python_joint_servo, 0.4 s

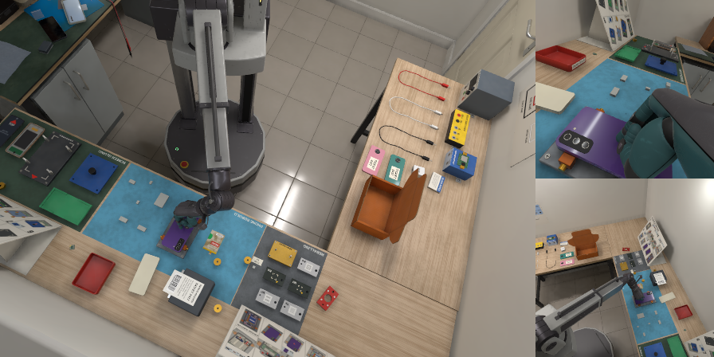R joints -8 72 180 -45 -79 142, 715 -58 48, 38 -17 -91, -40 -91 1, 0, tips 21 45 80, 18 50 119, 6 37 86, -9 31 78, -20 32 71. Torso joints 710. Base. Camera 1043 123 1272, -40 10 -91, 0 99 11
arm.servo_j([-0.133, 1.253, 0.180, -0.782, -1.372, 2.474])
arm.gripper.move(0.000)
arm.move_thumb(0.021, 0.045, 0.080)
arm.move_index(0.018, 0.050, 0.119)
arm.move_middle(0.006, 0.037, 0.086)
arm.move_ring(-0.009, 0.031, 0.078)
arm.move_little(-0.020, 0.032, 0.071)
torso.move(0.710)
base.move(0.000, 0.000, 0.000)

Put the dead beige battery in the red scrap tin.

arm.servo_j([-0.132, 1.274, 0.175, -0.778, -1.387, 2.459])
arm.move_middle(0.006, 0.037, 0.087)
arm.move_ring(-0.008, 0.031, 0.078)
arm.move_little(-0.020, 0.032, 0.072)
